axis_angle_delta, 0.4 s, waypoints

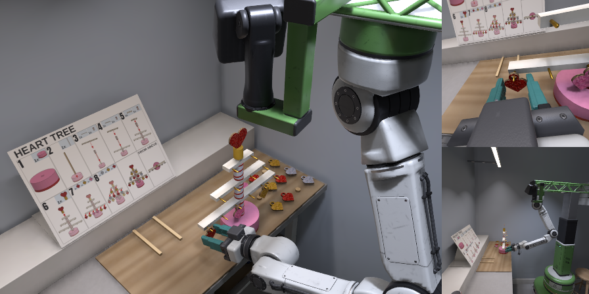R 677 50 108, 96 -1 -26, -1 -100 0, 43. Base. Camera 169 640 962, 50 -64 -58, -81 -59 -4

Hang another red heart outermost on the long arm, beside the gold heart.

position: 0.0 0.0 0.0; gripper: 5.8
